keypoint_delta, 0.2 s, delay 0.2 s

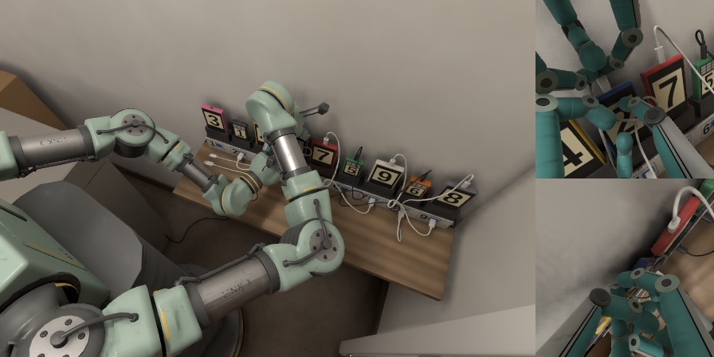R 40 686 521, 25 87 43, -32 49 -81, 15, tips 0 27 99, 8 -6 138, -7 -6 137. L 40 732 500, 73 -1 69, 67 -17 -72, 10, tips 0 0 147, 16 -10 108, -17 -10 109. Base. Camera 1705, -4 88 48, 100 5 0

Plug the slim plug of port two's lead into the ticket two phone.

R503497505493510484503495508t500500500i493505500m507506500 L501500504503499498497501504t500500499i500500501m500500500 B500500500
